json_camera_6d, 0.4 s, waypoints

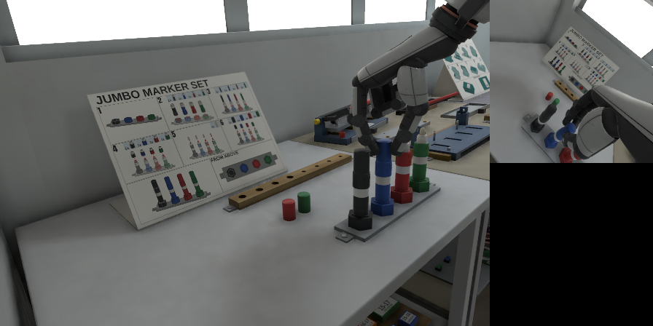R 243 -33 582, 8 94 32, -76 -15 63, 14, tips 20 46 176, 35 79 178, 9 83 177, -14 62 79, -32 60 72. Base. Camera 1167, -10 -94 -32
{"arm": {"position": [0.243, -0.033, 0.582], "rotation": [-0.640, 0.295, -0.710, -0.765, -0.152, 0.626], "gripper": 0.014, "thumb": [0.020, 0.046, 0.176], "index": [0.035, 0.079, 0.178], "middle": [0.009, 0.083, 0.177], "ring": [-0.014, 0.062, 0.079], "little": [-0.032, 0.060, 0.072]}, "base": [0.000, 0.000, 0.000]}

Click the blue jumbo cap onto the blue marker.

{"arm": {"position": [0.243, -0.032, 0.582], "rotation": [-0.639, 0.295, -0.710, -0.765, -0.150, 0.626], "gripper": 0.020, "thumb": [0.020, 0.043, 0.176], "index": [0.035, 0.082, 0.177], "middle": [0.009, 0.086, 0.177], "ring": [-0.014, 0.062, 0.079], "little": [-0.031, 0.060, 0.072]}, "base": [0.000, 0.000, 0.000]}
